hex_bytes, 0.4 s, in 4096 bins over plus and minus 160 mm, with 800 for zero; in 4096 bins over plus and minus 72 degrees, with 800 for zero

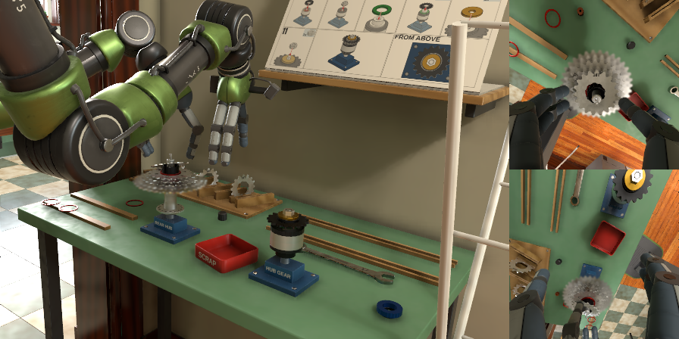R -30 235 936, 0 100 0, -27 0 -96, 126, tips 0 -75 146, 12 74 147, -12 74 147. L -161 263 1007, 0 100 -1, 99 0 -12, 71, tips 0 45 146, 12 -43 146, -12 -43 146. Base. Camera 435, 1 28 96, 100 -5 0

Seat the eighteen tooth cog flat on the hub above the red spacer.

8008008008008008000008008008008008008008008008007FF8018718008008006FF800800800800800800800800800800800800
